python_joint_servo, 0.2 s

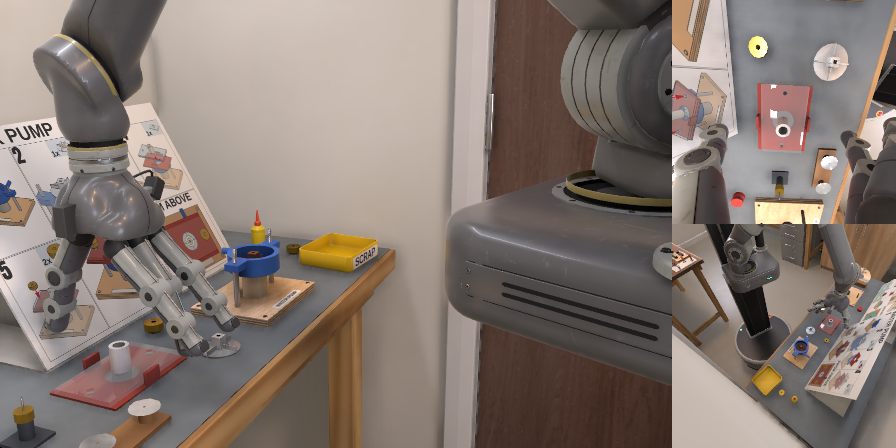R joints -54 38 -26 107 12 47 159, 500 289 883, 0 0 -100, -92 -39 0, 152, tips 0 -89 177, 30 124 157, 0 90 178, -30 124 157. Torso joints 769. Base. Camera -166 600 1192, 69 -67 -27, -70 -71 -1
arm.servo_j([-0.943, 0.664, -0.449, 1.872, 0.212, 0.813, 2.778])
arm.gripper.move(0.152)
arm.move_thumb(0.000, -0.089, 0.177)
arm.move_index(0.030, 0.124, 0.157)
arm.move_middle(0.000, 0.090, 0.178)
arm.move_ring(-0.030, 0.124, 0.157)
torso.move(0.769)
base.move(0.000, 0.000, 0.000)

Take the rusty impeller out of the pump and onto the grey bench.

arm.move_thumb(0.000, -0.093, 0.176)
arm.move_index(0.030, 0.125, 0.157)
arm.move_ring(-0.030, 0.125, 0.157)
